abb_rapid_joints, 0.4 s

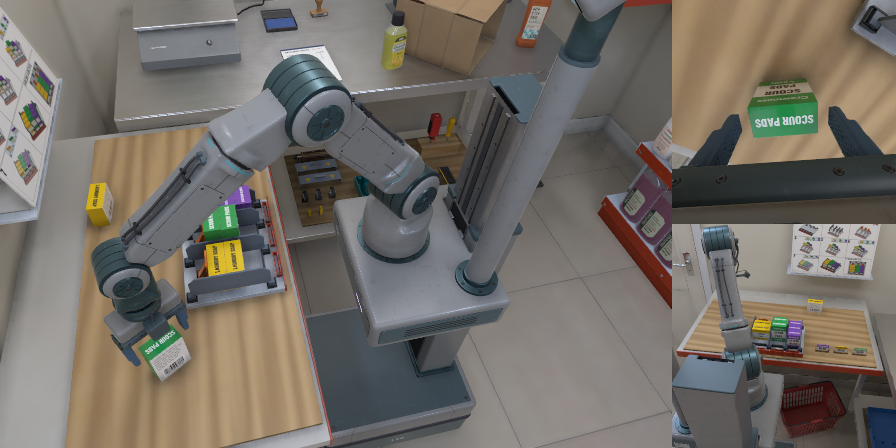R joints -26 33 -8 96 6 52 73, 561 186 108, 0 0 -100, -84 -54 0, 88. Torso joints 531. Base. Camera 379 640 918, -18 -62 -77, -97 23 4
MoveAbsJ [-26.5,33.0,-8.5,95.8,6.0,51.8,73.0], vmax, fine, tool0;
g_MoveTo 88.4;
Set_torso [531.1];
Set_base [0.0,0.0,0.0];

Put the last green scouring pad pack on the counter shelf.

MoveAbsJ [-26.4,33.7,-8.4,96.2,6.1,50.8,73.0], vmax, fine, tool0;
g_MoveTo 59.0;
